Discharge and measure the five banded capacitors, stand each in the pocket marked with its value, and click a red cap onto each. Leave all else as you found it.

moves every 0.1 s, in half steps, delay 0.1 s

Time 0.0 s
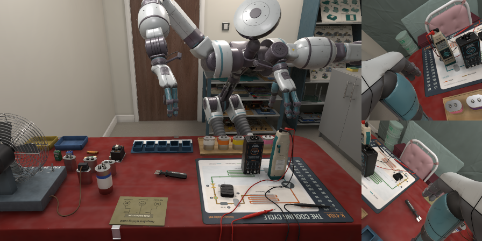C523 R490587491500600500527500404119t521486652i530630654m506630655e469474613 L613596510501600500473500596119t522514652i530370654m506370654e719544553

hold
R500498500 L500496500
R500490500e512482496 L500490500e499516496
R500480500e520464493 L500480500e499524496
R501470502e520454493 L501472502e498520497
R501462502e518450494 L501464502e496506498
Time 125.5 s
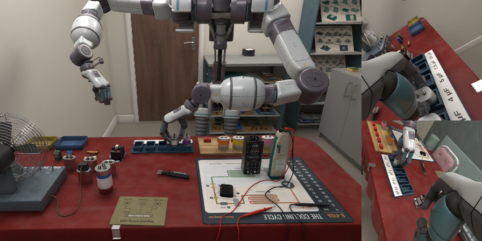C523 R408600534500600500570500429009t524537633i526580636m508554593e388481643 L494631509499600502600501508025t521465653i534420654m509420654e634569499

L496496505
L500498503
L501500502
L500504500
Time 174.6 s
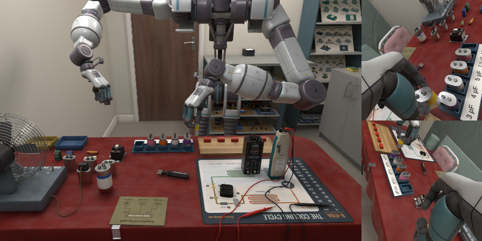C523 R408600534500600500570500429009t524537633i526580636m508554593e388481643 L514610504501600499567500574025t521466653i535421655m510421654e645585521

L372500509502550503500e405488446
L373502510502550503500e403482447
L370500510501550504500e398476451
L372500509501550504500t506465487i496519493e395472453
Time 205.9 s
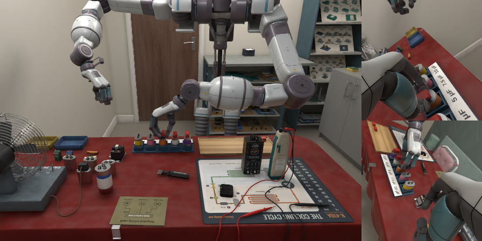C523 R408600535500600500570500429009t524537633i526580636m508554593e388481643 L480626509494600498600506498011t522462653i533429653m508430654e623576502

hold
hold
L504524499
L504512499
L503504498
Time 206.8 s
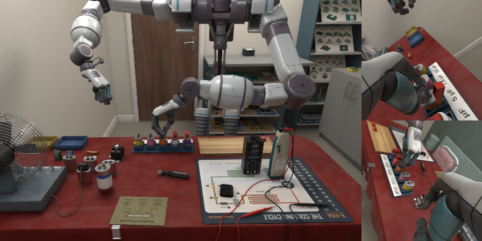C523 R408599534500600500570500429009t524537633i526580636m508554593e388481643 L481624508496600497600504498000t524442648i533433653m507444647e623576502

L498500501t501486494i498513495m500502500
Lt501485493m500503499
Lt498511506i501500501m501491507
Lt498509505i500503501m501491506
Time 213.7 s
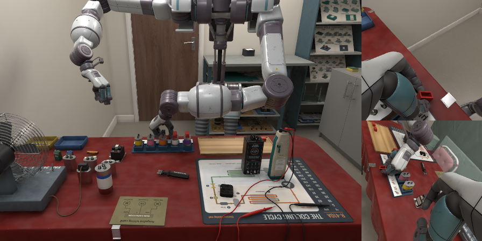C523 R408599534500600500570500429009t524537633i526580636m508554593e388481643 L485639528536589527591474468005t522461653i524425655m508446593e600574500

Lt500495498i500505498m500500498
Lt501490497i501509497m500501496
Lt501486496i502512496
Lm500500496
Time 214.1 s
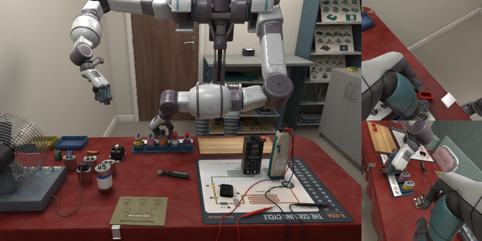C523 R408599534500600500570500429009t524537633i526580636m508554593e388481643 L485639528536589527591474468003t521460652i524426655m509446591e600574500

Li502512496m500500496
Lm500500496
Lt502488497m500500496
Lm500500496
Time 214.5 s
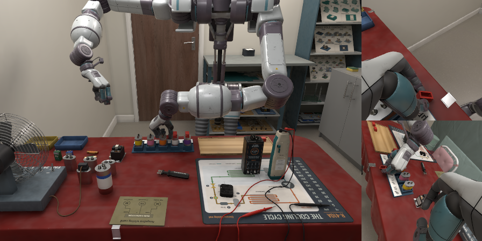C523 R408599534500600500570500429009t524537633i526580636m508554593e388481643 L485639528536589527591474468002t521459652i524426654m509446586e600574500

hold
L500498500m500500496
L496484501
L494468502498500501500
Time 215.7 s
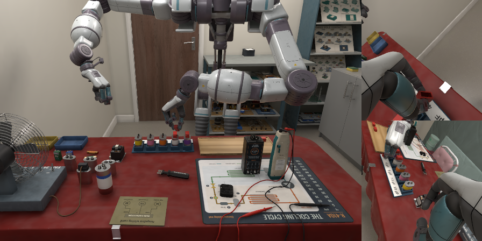C523 R408599534500600500570500429009t524537633i526580636m508554593e388481643 L497624527513599493594485469003t521459653i524426654m509444578e622569496

L562494493464508525500
L566498491464508525500
L567502490464508525500
L568506487463508528500
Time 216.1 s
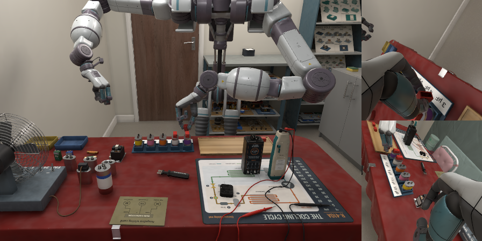C523 R408599534500600500570500429009t524537633i526580636m508554593e388481643 L509623524495595468594494466003t521459653i524426654m509444578e643569502

L566510485463508528500e619494569
L568514484462508526500e616490575
L567514482462508526500
L567516482462508526500
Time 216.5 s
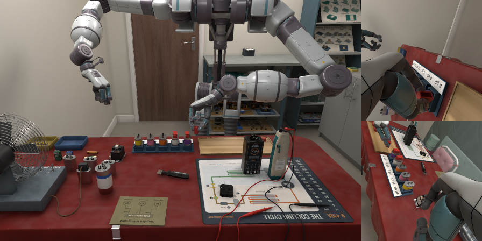C523 R408599534500600500570500429009t524537633i526580636m508554593e388481643 L522624520476581446592502462003t521459653i524426654m509444578e666568515

L567516482462508526500
L565522484462506526500e589490613
L556534485468506524500e567498602
L546548488474506519500e543512598
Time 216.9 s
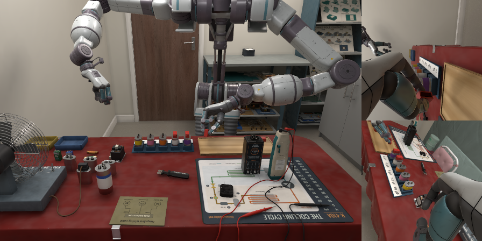C523 R408599534500600500570500429009t524537633i526580636m508554593e388481643 L534626515461559430590508456003t521459653i524426654m509444578e686565535

L530558493483504510500e521530592
L515552496e504534575
L503536500e495526544
Lt503488497e496512518
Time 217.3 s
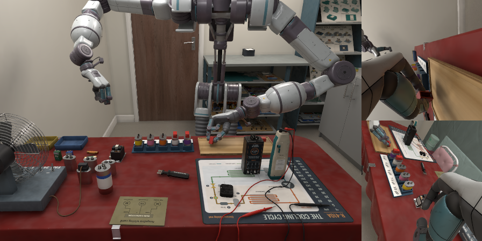C523 R408599534500600500570500429009t524537633i526580636m508554593e388481643 L539635514455549426588509453003t521459653i524426654m509444578e692569552

hold
L500500497
hold
hold
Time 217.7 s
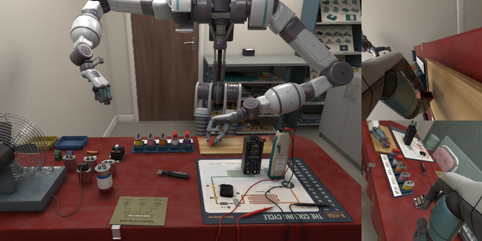C523 R408599534500600500570500429009t524537633i526580636m508554593e388481643 L539636514455549425588509453003t522459653i524426654m509444578e692570554

L500504500
L500508500
L500510500
L501510502
L504510505
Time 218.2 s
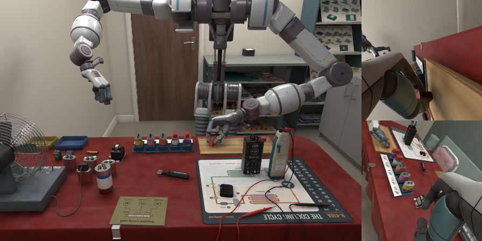C523 R408599534500600500570500429009t524537633i526580636m508554593e388481643 L539637514455549425588509453003t521459653i524426654m509444578e691571555

L506510508
L506510508500500500500
L506510508
L506510508
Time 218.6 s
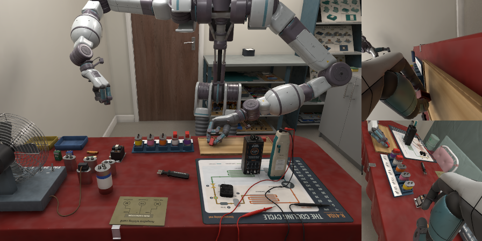C523 R408600535500600500570500429009t524537633i526580636m508554593e388481643 L540638515455549425588509453003t521459653i524426654m509444578e692572558

L505510506
L504510505
L502508503
L502508503
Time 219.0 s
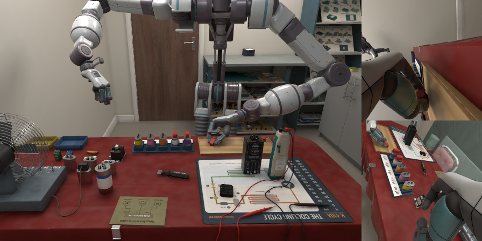C523 R408599534500600500570500429009t524537633i526580636m508554593e388481643 L541639516455549425588509453003t521459653i524426654m509444578e692572561

hold
hold
hold
L500500500t503492498i501509498
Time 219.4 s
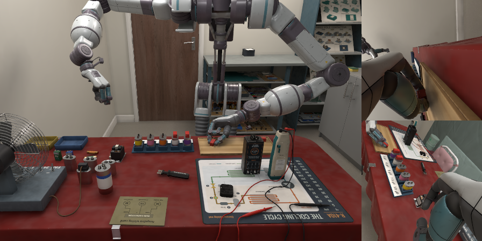C523 R408599534500600500570500429009t524537633i526580636m508554593e388481643 L541640517455548425588509453003t521459653i524426654m509444578e692573562

L501498502500500500500t501498499i500503499
Lt500501500i500500499
L500498500i500499500
Li500499500
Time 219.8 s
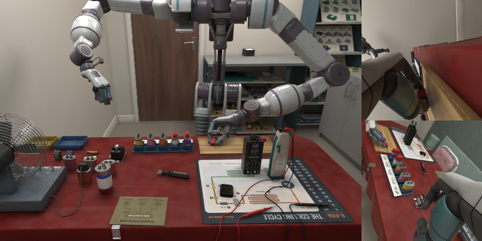C523 R408599534500600500570500429009t524537633i526580636m508554593e388481643 L541640517455548425588509453005t521460653i524425654m509444578e692572562

L500494500t500501500i500499500
L500476500t500503500i500497500e508482471
L499456498502500499500t500508500i499492500m500500502e512468449
L499456496508500494500m500501509e508458424
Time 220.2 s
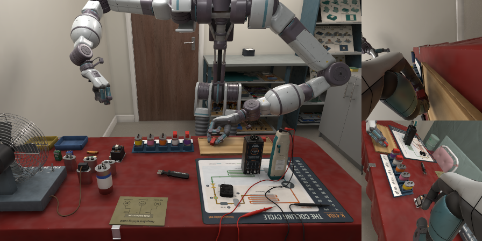C523 R408599534500600500570500429009t524537633i526580636m508554593e388481643 L541638517455549425588509453007t521462653i524423655m509444578e693571560

L499472496517502490500t500504500m500500509e500456413
L499484496520502487500e494456409
L499486496524504485500m500500503e488456411
L499488496527504482500m500500503e483454408
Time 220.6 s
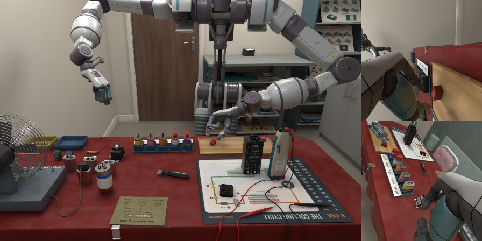C523 R408599534500600500570500429009t524537633i526580636m508554593e388481643 L541632517458557430588508453017t521468653i523416655m509445587e693563544

L499492496532504479500e477454405
L498494494535504476500m500500503e470454407
L497494492538504474500e463456410
L496494491540504473500e458458414
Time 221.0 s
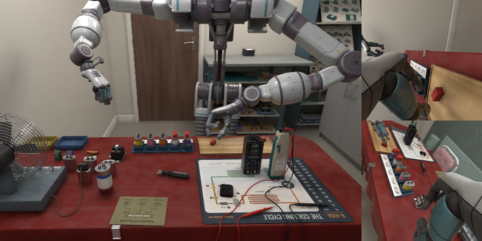C523 R408599534500600500570500429009t524537633i526580636m508554593e388481643 L541631517465575444588505453017t521468653i523415655m509445590e690554527

L496496491543504470500m500501502e454464419
L493494490546506471500e446462415
L493494490546506471500e438454411
L493496490542504473500e436454415
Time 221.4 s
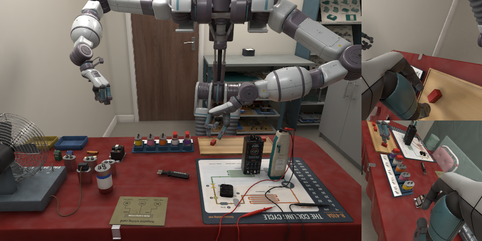C523 R408599534500600500570500429009t524537633i526580636m508554593e388481643 L542631517480593469587502451017t521468653i523415655m509446593e681547511

L492496489538502474500e437462430
L494498492532502479500
L495498494524502485500
L497500500514502492500
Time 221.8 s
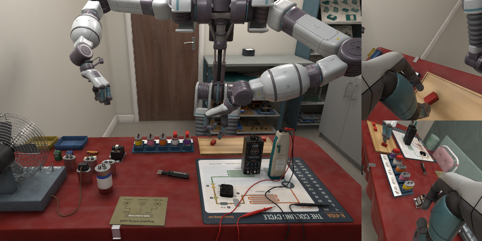C523 R408599534500600500570500429009t524537633i526580636m508554593e388481643 L541630516496600494586500449017t521468653i523415655m509446593e670539497

hold
L499498498502500499500
hold
hold
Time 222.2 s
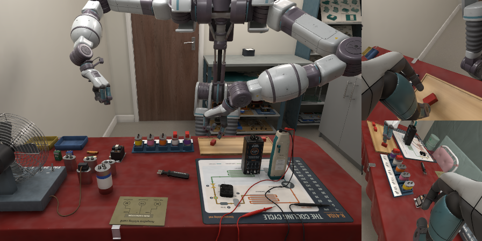C523 R408599534500600500570500429009t524537633i526580636m508554593e388481643 L541630516500600500585500448017t521468653i523415655m509446593e667539495

Lt500502501i500498501
Lt500511502i500487502m499499510
Lt500526502i503473502m498482541
Lt501535500i507464499m497448557
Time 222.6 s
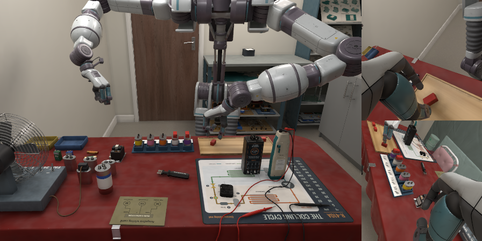C523 R408599534500600500570500429009t524537633i526580636m508554593e388481643 L541630516500600500585500448022t521472654i523411656m509446596e667539495

Lt501533497i509470497m499431545
Li508483497m502451518
Lm503473501
Lt500504499m502488499
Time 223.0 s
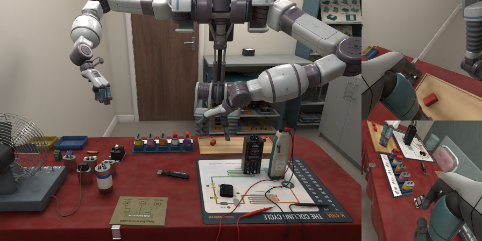C523 R408599534500600500570500429009t524537633i526580636m508554593e388481643 L541630516500600500585500448116t522512652i533371654m508379655e667539495

hold
hold
hold
Lt500496501i500504500m500504500
Lt500493502i500507501m500508500
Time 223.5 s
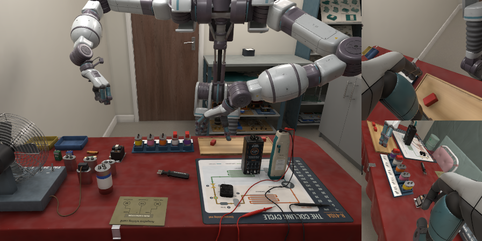C523 R408599534500600500570500429009t524537633i526580636m508554593e388481643 L541630516500600500585500448119t522514652i534372654m509370654e667539495

Lt500491501i500509500m500510500
Lt500490500i500505498m500511500
Lt499489500m500511500
Lt499490500i500504499m500511500
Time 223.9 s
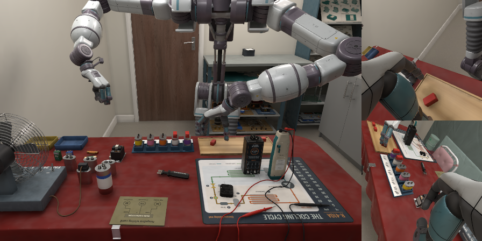C523 R408599534500600500570500429009t524537633i526580636m508554593e388481643 L541630516500600500585500448098t522502653i533384655m509383654e667539495

Lt500489500i500507500m500510500
Lt500489500i500510500m500510500
Lt500489500i500510500m500510500
Lt500490500i500510500m500511500
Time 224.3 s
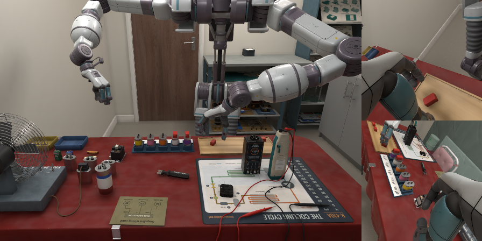C523 R408599534500600500570500429009t524537633i526580636m508554593e388481643 L541630516500600500585500448073t521489653i533393655m509396654e667539495

Lt500490500i500511500m500511500
Lt500491500i500511500m500511500
Lt500491500i500511500m500511500
Lt500491500i500511500m500505500
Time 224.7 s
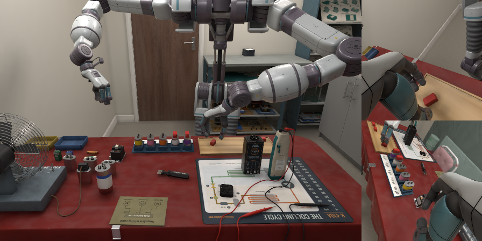C523 R408599534500600500570500429009t524537633i526580636m508554593e388481643 L541630516500600500585500448047t521477653i533407655m509411654e667539495

Lt500492500i500505500m500504500
Lt500497500i500505500
Lt500501500i500501500m500501500
Lt500496499i500504499m500503499
Lt500498500i500501500m501501500
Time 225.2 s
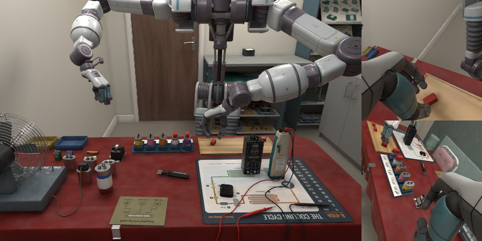C523 R408599534500600500570500429009t524537633i526580636m508554593e388481643 L541630516500600500585500448033t521470653i533416655m509416654e667539495

Lt500496500i500501500m500501500
Lt500501500i500499500m500499500
Lt500501500m500499500
Lt500501500
L500504500
L500522503500496500500
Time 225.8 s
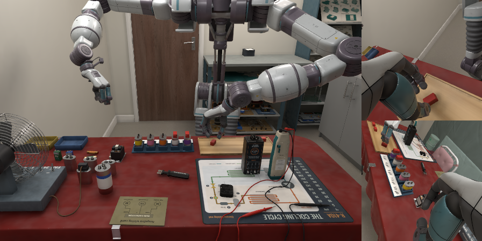C523 R408599534500600500570500429009t524537633i526580636m508554593e388481643 L541630516500600500585500448030t521467653i533417654m509417654e667539495

L499540506500492500500
L499548506
L500542503
L500524500
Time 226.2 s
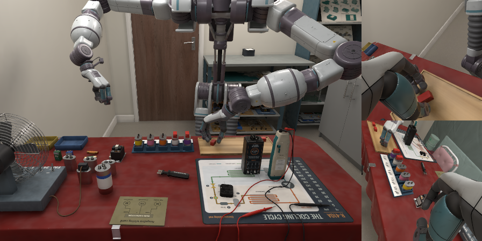C523 R408599534500600500570500429009t524537633i526580636m508554593e388481643 L541638517500600500587500451030t521467653i533416654m509417654e667543497

hold
hold
Lt500498500m500501500
Lt500495500i500503500m500504500
hold
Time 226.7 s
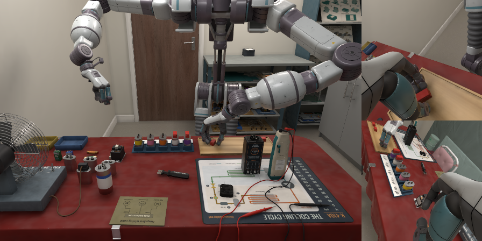C523 R408599534500600500570500429009t524537633i526580636m508554593e388481643 L541639517500600500587500451030t521467653i533417654m509417654e666544497

L498504501t500495500i500503500m500504500
Lt500495500i500503500m500504500
Lt500495500i500503501m500504501
Lt500494499i500503500m500505500
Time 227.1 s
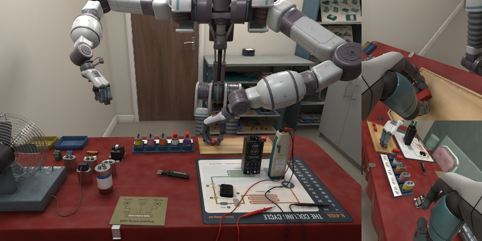C523 R408599534500600500570500429009t524537633i526580636m508554593e388481643 L541639517500600500587500451022t521464654i533421654m509423654e666544497

R499500498 Lt500492499i500505500m500505500
Li500506500m500506500
Lt500498500m500502500
Lt501486496i499504498m500505497
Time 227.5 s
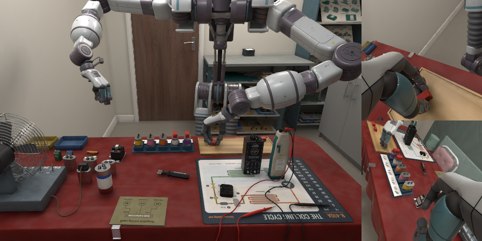C523 R408599534500600500570500429009t524537633i526580636m508554593e388481643 L541639517500600500587499451015t521462654i534425655m509428655e666544497

Lt503473490i498510495m499510494
L500500500t504463485i498514494m499515492
L498482501i498515494
L497458500i498516494m498517492
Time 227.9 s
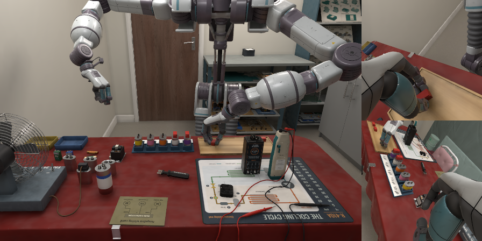C523 R408599534500600500570500429009t524537633i526580636m508554593e388481643 L541639517500600500587500451012t521459653i533425654m509427654e666544497

L492428499500496500500e508468487
L480414497500494500500e500464483
L450414493500488500500e475478474
L418428487500480500500e448498467
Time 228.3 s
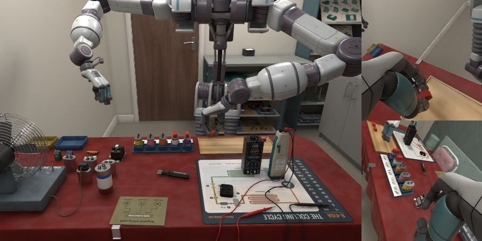C523 R408599534500600500570500429009t524537633i526580636m508554593e388481643 L538625517500600500589500454011t521459653i534426654m509427654e667539495

L392460486502474499500
L380482483500472500500
L374496482500470500500
L374498485498468501500
